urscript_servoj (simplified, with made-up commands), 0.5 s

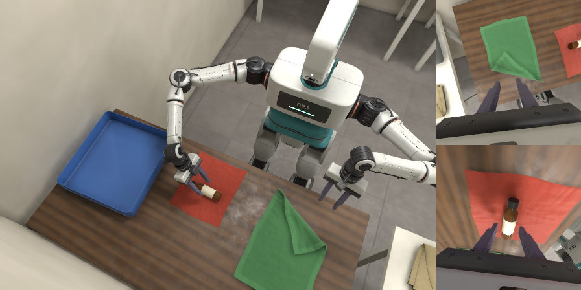R joints 91 58 -105 85 -62 65 -71, 502 -265 65, 1 45 -89, -100 2 0, 60. L joints 102 57 -75 122 -83 99 -122, 415 219 262, 24 -5 -97, -14 -99 1, 46. Torso joints 350. Base. Camera 917 47 1371, -42 -23 -87, -45 89 -2
right: servoj([1.5840, 1.0088, -1.8411, 1.4775, -1.0821, 1.1298, -1.2479])
right: rq_move(135)
left: servoj([1.7813, 0.9886, -1.3165, 2.1248, -1.4495, 1.7297, -2.1258])
left: rq_move(164)
set_torso([0.350])
set_base([0.000, 0.000, 0.0000])

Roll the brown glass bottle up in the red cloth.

right: servoj([1.6607, 0.9268, -1.8657, 1.4104, -1.1756, 1.2211, -1.1708])
right: rq_move(163)
left: servoj([1.6644, 0.7203, -1.4271, 1.9922, -1.6710, 1.5309, -2.1663])
set_base([0.000, 0.000, 0.0004])
